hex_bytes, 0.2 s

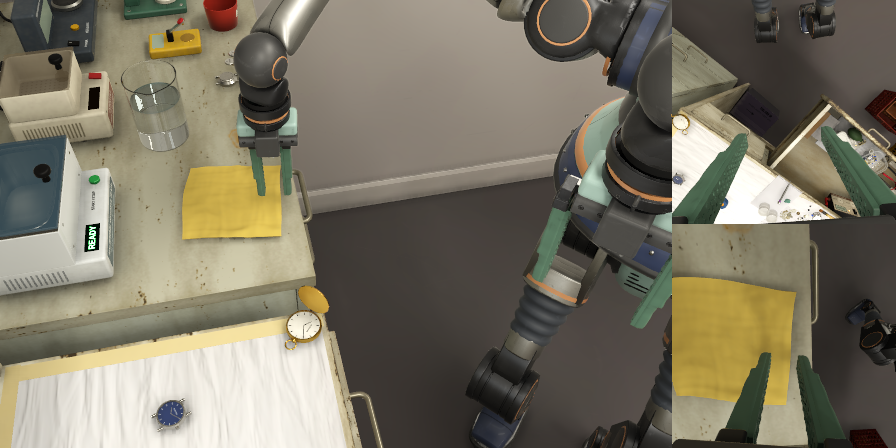R -100 717 689, 0 100 -1, 100 0 4, 28. L 225 483 334, 0 100 0, 84 0 -55, 80. Camera 751, -1 76 65, 100 1 0

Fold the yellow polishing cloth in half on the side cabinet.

800800800800800800A70800800800800800800000
